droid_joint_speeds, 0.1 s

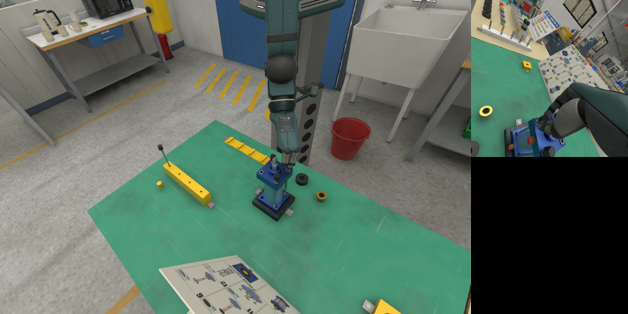R joints -61 62 102 -21 0, 320 504 192, 0 0 -100, 48 88 0, 3, tips 15 34 124, 16 59 125, 7 45 63. Torso joints 937. Base. Camera 581 817 645, -24 -65 -72, -89 45 -11

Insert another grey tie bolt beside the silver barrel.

[0.00, 0.08, -0.07, -0.01, 0.00, 1.00, 0.000, 0.000, 0.000, 0.000, 0.000, 0.000, 0.000, 0.000, 0.000, 0.000, 0.000, 0.000, 0.00]
